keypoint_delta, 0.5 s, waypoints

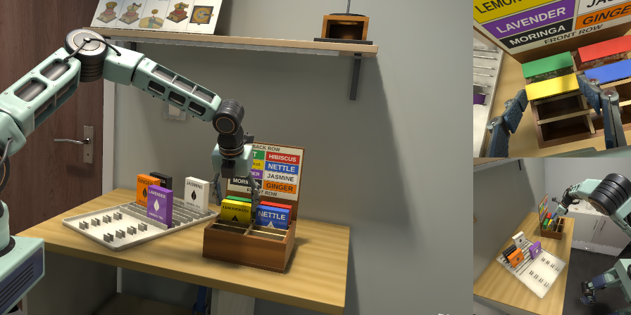R 29 364 1125, 14 89 44, 96 -1 -28, 90. Base. Camera 503, 2 21 98, 100 -8 0

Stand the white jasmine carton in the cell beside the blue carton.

R493457506501501500501501499 B500500500
